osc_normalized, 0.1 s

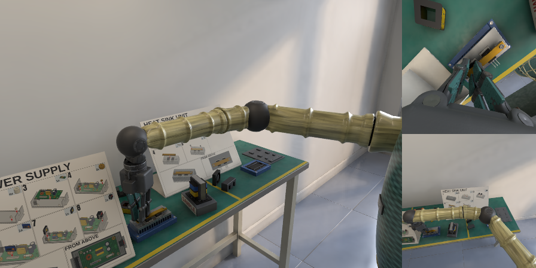R 830 178 69, 0 -1 -100, -100 -10 0, 12. Base. Camera 359 738 566, 40 -85 -33, -91 -42 -2

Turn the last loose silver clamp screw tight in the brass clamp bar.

[-0.012, 0.001, -0.003, 0.002, 0.003, -0.135, 1.00, 0.000, 0.000, 0.000]
